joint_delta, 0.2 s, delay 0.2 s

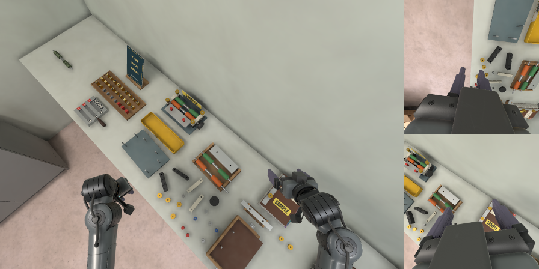R joints -34 -6 24 135 -44 -61 25, 331 -300 335, 57 0 -82, 0 -100 0, 94. L joints -26 -1 5 122 12 -97 21, 280 292 253, 0 0 -100, 61 -79 0, 30. Torso joints 728. Base. Head -1 69. Camera 216 -1 1035, 36 -1 -93, -2 -100 0

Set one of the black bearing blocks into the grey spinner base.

R501500499500503498498500 L500499501500500501498500 B491517379
